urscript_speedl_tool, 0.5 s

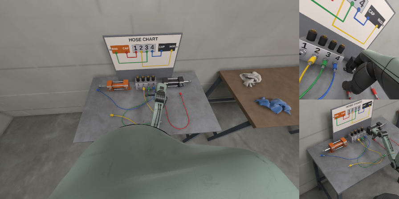R 82 735 558, -1 95 33, 27 -31 91, 18, tips 19 30 149, 20 83 150, 8 52 89, -13 48 79. Base. Head -20 57. Camera 831, 0 84 54, 100 0 0

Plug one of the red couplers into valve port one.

speedl(in_tool([-0.027, -0.011, -0.001, 0.00, 0.03, 1.11]), a=5)
rq_move(216)
set_thumb([0.000, 0.000, 0.000])
set_index([0.000, 0.000, 0.000])
set_middle([0.000, 0.000, 0.000])
set_ring([0.000, 0.000, 0.000])
set_base([0.000, 0.000, 0.000])
set_head([0.00, 0.00])
